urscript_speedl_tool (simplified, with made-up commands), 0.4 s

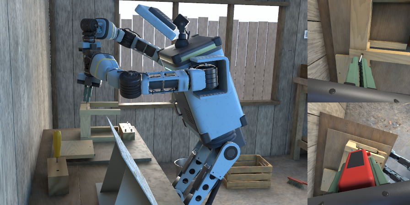R -335 229 2013, 1 100 2, 75 -2 66, 42. L -319 375 1804, -17 99 0, 99 17 -2, 6. Base. Camera 1405, 0 21 98, 100 -2 0

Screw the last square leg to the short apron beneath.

right: speedl(in_tool([0.000, 0.000, 0.000, 0.00, 0.00, 0.00]), a=5)
right: rq_move(186)
left: speedl(in_tool([0.000, 0.003, 0.008, 0.00, 0.00, 0.00]), a=5)
left: rq_move(255)
set_base([0.000, 0.000, 0.000])
